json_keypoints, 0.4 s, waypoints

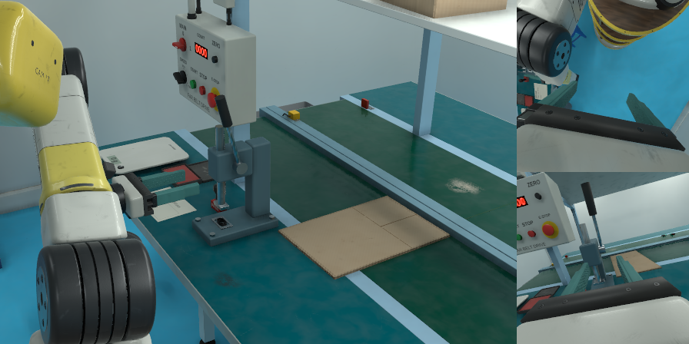R 603 -501 170, 0 -100 -1, -100 0 0, 60. L 508 -73 517, 0 0 -100, 0 100 0, 110. Camera -578 2 827, 78 -45 -44, -50 -87 0
{"right": {"points": [603.4, -380.6, 171.3, 643.2, -500.6, 170.0, 563.5, -500.6, 169.9]}, "left": {"points": [507.9, -72.9, 637.4, 507.6, -7.7, 517.5, 507.6, -137.7, 517.3]}}

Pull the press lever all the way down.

{"right": {"points": [602.7, -351.5, 126.3, 642.7, -471.5, 125.0, 562.9, -471.5, 124.9]}, "left": {"points": [508.1, -73.1, 637.1, 507.9, -8.0, 517.2, 507.9, -138.0, 517.1]}}
